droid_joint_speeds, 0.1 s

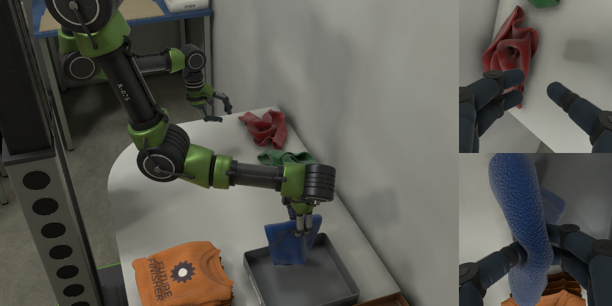R joints 25 11 78 37 -105 69, 487 -342 167, 0 0 -100, 0 -100 0, 3, tips 0 -9 142, 12 10 144, -12 12 145. L joints 5 -13 98 11 -86 0, 459 216 143, 64 -8 -76, -76 -21 -62, 22, tips 0 20 146, 12 -19 147, -12 -19 147. Torso joints 837. Base. Camera 61 -1103 1152, 23 72 -65, 95 -30 0

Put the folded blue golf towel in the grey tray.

[0.00, 0.00, 0.00, 0.00, 0.00, 0.00, 1.00, 0.000, 0.000, 0.000, 0.000, 0.000, 0.000, 0.000, 0.000, 0.000, 0.00, 0.00, 0.00, 0.00, 0.00, 0.00, 0.83, 0.000, 0.000, 0.000, 0.000, 0.000, 0.000, 0.000, 0.000, 0.000, 0.000, 0.000, 0.000, 0.00]
